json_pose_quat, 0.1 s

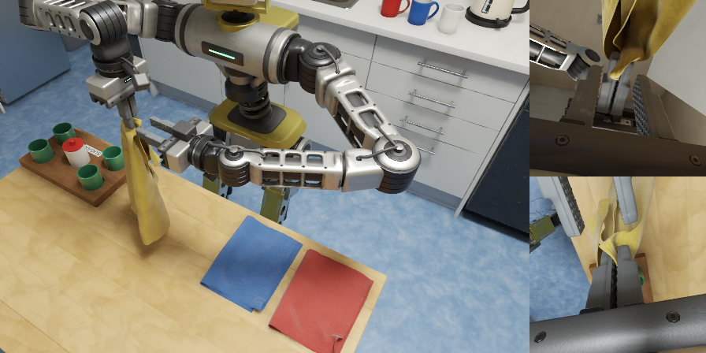R 378 -44 1162, 1 0 -100, 100 -1 1, 2. L 375 1 1161, 0 -100 0, 100 0 0, 31. Base. Camera 807 524 1691, -60 -35 -72, -51 86 1
{"right": {"position": [0.378, -0.044, 1.162], "rotation": [0.002, 0.710, 0.704, 0.002], "gripper": 0.002}, "left": {"position": [0.375, 0.001, 1.161], "rotation": [0.502, 0.500, 0.499, -0.500], "gripper": 0.031}, "base": [0.000, 0.000, 0.000]}

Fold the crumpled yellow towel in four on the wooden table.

{"right": {"gripper": 0.000}, "left": {"position": [0.375, -0.013, 1.161], "rotation": [0.502, 0.499, 0.499, -0.500]}}
